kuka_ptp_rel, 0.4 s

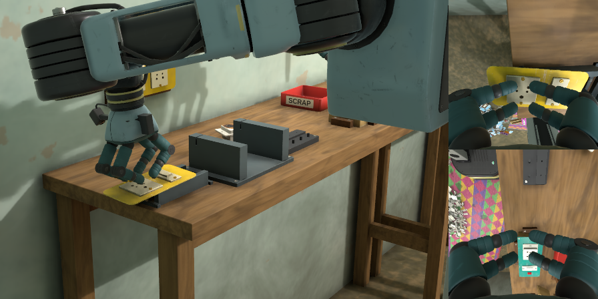R joints 104 91 -104 108 -90 89 -163, 394 -432 144, 0 0 -100, 100 0 0, 14, tips 19 -15 109, 19 15 109, -19 15 109, -19 -15 110. L joints 75 39 -91 97 -96 82 -34, 451 149 32, -11 -7 -99, -3 -100 7, 15, tips 19 15 109, 19 -16 109, -19 -15 109, -19 16 109. Torso joints 674. Base. Camera -313 898 434, 59 -75 -31, -79 -62 0

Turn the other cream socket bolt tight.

R: GRIP(13.4)
L: PTP_REL {A1 -2.28, A2 0.48, A3 2.75, A4 0.43, A5 -1.56, A6 -3.27, A7 46.40}
L: GRIP(12.6)
L: SET_middle({middle_x 0.0, middle_y 1.3, middle_z 0.1})
L: SET_ring({ring_x 0.0, ring_y -1.0, ring_z 0.0})
